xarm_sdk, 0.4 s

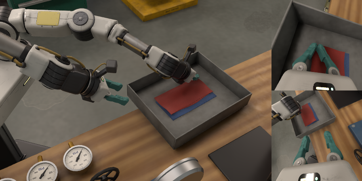R 534 -5 193, 62 43 -65, 57 -82 0, 40. L 724 299 23, 48 56 -67, 76 -65 0, 0. Camera 710 -485 757, -18 65 -73, 96 26 0
right.set_servo_cartesian([534.0, -5.3, 193.3, 179.7, -49.4, 35.2])
right.set_gripper_position(467)
left.set_servo_cartesian([724.3, 299.3, 22.5, -179.8, -47.8, 49.2])
left.set_gripper_position(0)

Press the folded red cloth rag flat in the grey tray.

right.set_servo_cartesian([534.0, -5.5, 193.3, 179.7, -49.4, 35.2])
left.set_servo_cartesian([723.9, 299.1, 24.0, -180.0, -48.0, 49.3])
